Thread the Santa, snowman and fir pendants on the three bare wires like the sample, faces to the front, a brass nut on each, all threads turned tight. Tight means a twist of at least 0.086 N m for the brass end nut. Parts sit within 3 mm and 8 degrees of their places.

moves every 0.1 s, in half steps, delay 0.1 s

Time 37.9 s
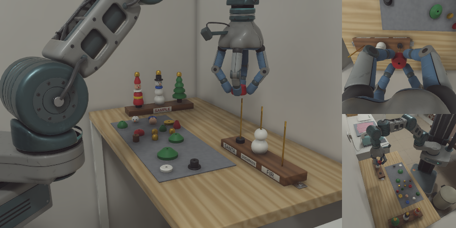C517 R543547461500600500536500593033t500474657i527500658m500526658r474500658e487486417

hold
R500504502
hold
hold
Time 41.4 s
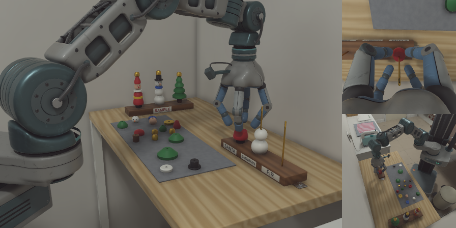C517 R545567463500600500536500593046t500467657i532500658m500532658r467500658e490492419

R494400501t500506500i495500500m500495500r505500500
R467414508t500510500e476476496
R438436515498502500500t500505500i495500500m500495500r505500500
R414470519t500505500i495500500m500495500r505500500
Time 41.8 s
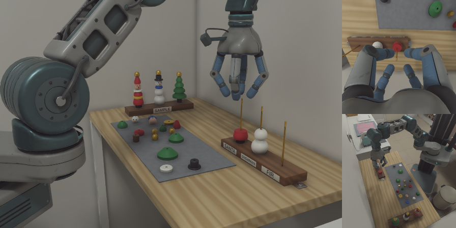C517 R541549464500600500536500593035t500474657i528500658m500529658r471500658e486486418

R402500522500504500500i495500500m500495500r505500500
R400522522500504502500t500502499i498500499m500498499r503500499
R402532522500504502500t500505498i493500497m500493497r507500497
R403540524500504502500t500502500i497500499m500497499r503500499
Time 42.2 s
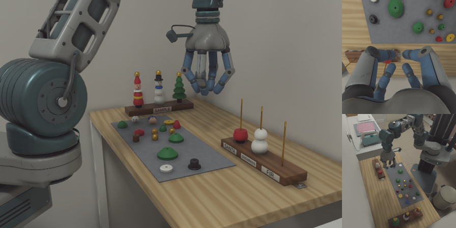C517 R521549469501600500538500592028t500477657i524500657m500524657r476500657e475479415

R404544521500504502500t500504499i494500498m500493498r506500498
R406546521500504500500i495500498r505500498
R410550520500504500500t500498501i502500502m500502502r498500502e470502503
R410552520500504502500
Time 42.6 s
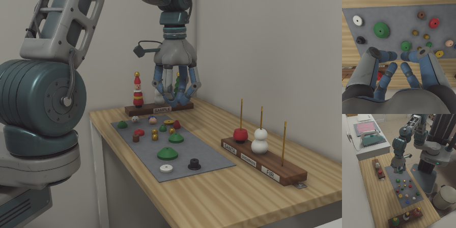C517 R501559474501600500541500591018t500481656i518500655m500518655r482500655e466475414

R412554520500504502500
R418554520500504502500r498500501
R428550518t500499500m500501500
R441544512500502500500
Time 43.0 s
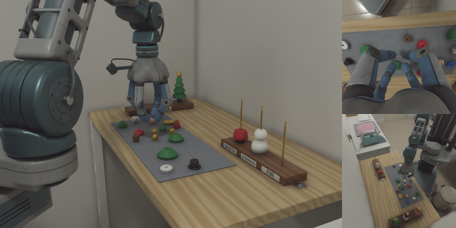C517 R483570479500600500544500590025t500478657i522500658m500522658r478500658e461476416

R453538509500502500500
R469530508
R483520504
R492510502
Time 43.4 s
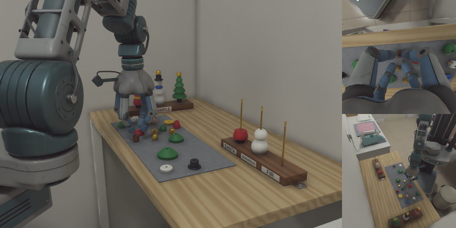C517 R475577481500600500545500589026t500477657i522500658m500522657r478500658e458477420

hold
hold
hold
R502512501
R504522501
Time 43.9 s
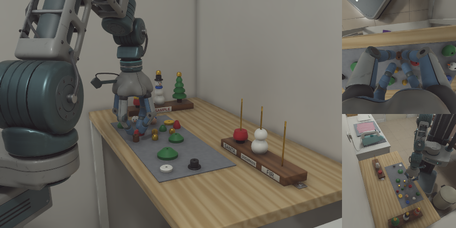C517 R474578481500600500545500589026t500477657i522500658m500522657r478500658e458478420

R504526501
R502524500
R500520500
R498516500
